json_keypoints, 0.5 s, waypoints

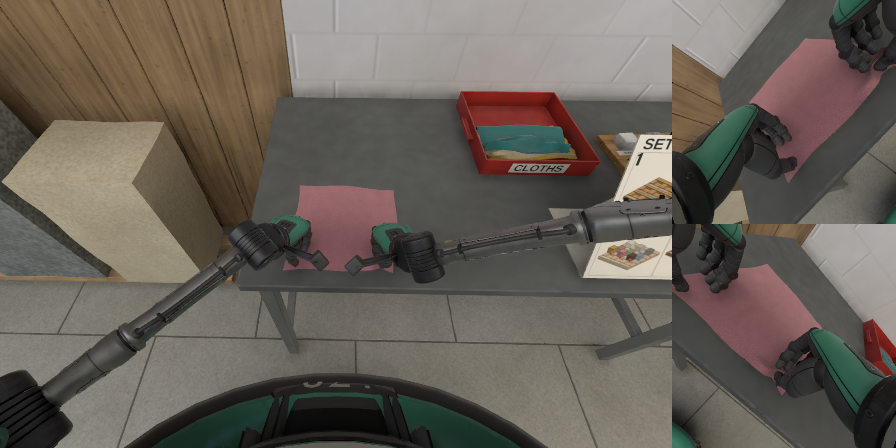R 414 -98 14, 2 -1 -100, 98 19 2, 5, tips 15 36 123, 21 53 124, 5 58 124, -13 54 122, -28 56 109. L 430 80 16, 3 0 -100, -95 31 -3, 24, tips 14 -21 125, 21 -60 125, 4 -60 125, -13 -59 122, -28 -61 109. Base. Head 0 54. Camera 76 0 622, 58 0 -82, 0 -100 0
{"right": {"points": [411.2, -97.8, 134.1, 401.6, -100.8, 13.8, 426.1, -96.0, 14.3], "thumb": [15.3, 35.6, 122.8], "index": [20.6, 53.5, 123.8], "middle": [4.5, 57.8, 124.2], "ring": [-12.8, 54.1, 121.9], "little": [-27.6, 56.3, 109.2]}, "left": {"points": [426.9, 80.1, 135.9, 409.5, 86.6, 15.4, 451.4, 72.7, 16.6], "thumb": [13.7, -20.8, 124.8], "index": [21.1, -59.7, 125.1], "middle": [4.0, -60.2, 125.2], "ring": [-12.8, -58.7, 121.7], "little": [-27.8, -60.7, 109.2]}, "base": [0.0, 0.0, 0.000], "head": [-0.001, 0.942]}

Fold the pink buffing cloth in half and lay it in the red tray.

{"right": {"points": [412.5, -98.0, 131.7, 403.8, -100.8, 11.5, 427.0, -96.3, 12.0], "thumb": [15.3, 36.8, 123.3], "index": [20.6, 53.7, 124.9], "middle": [4.5, 57.0, 124.2], "ring": [-12.8, 52.0, 121.9], "little": [-27.7, 54.0, 109.2]}, "left": {"points": [428.3, 80.8, 132.2, 421.1, 83.9, 11.8, 443.8, 76.4, 12.7], "thumb": [15.9, -37.6, 121.8], "index": [21.1, -55.0, 123.8], "middle": [4.0, -57.3, 124.3], "ring": [-12.8, -54.5, 121.8], "little": [-27.9, -56.5, 109.2]}, "base": [0.0, -0.1, 0.000], "head": [-0.004, 0.940]}
